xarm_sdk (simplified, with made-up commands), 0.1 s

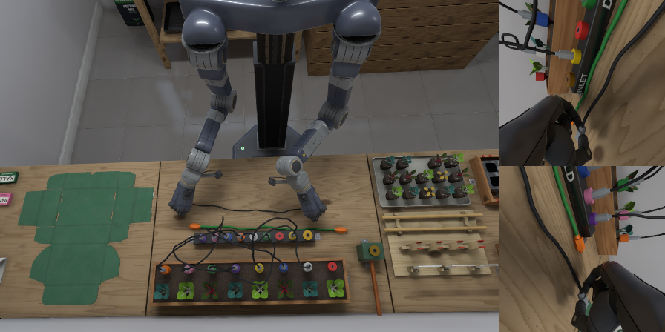R 438 -391 28, -4 -63 -78, 100 3 -8, 3, tips 18 34 106, 18 59 108, 7 45 63, -10 42 56, -22 41 51. L 468 144 29, -6 62 -78, -100 0 7, 3, tips 18 -34 106, 18 -58 108, 6 -45 63, -10 -42 56, -22 -42 51. Base. Camera 734 -60 1143, -37 -4 -93, 2 100 -5
right.set_servo_cartesian([438.2, -391.3, 28.3, -174.3, 38.7, 95.2])
right.set_gripper_position(28)
right.move_thumb(17.7, 33.6, 106.2)
right.move_index(18.4, 58.5, 107.7)
right.move_middle(6.7, 45.0, 62.7)
right.move_ring(-9.8, 42.4, 55.8)
right.move_little(-21.9, 41.4, 50.7)
left.set_servo_cartesian([468.4, 143.5, 28.5, 174.6, 38.4, -93.4])
left.set_gripper_position(27)
left.move_thumb(17.6, -33.6, 106.4)
left.move_index(18.5, -58.4, 107.9)
left.move_middle(6.4, -44.9, 62.8)
left.move_ring(-10.2, -41.9, 55.9)
left.move_little(-21.9, -41.8, 50.8)
base.move(0.0, 0.0, 0.0)

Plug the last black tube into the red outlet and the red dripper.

right.set_servo_cartesian([439.0, -385.8, 42.4, -175.0, 30.9, 94.2])
right.set_gripper_position(0)
right.move_thumb(18.0, 37.5, 103.5)
right.move_index(19.3, 54.2, 106.2)
right.move_middle(6.7, 44.3, 63.3)
right.move_ring(-9.9, 42.8, 55.4)
right.move_little(-21.5, 41.3, 50.8)
left.set_servo_cartesian([469.1, 138.2, 42.7, 175.0, 30.9, -92.7])
left.set_gripper_position(0)
left.move_thumb(17.7, -38.3, 103.9)
left.move_index(18.8, -53.8, 105.7)
left.move_middle(6.5, -44.7, 63.1)
left.move_ring(-10.7, -43.4, 55.3)
left.move_little(-21.4, -41.7, 50.8)
base.move(0.1, 0.1, 0.0)
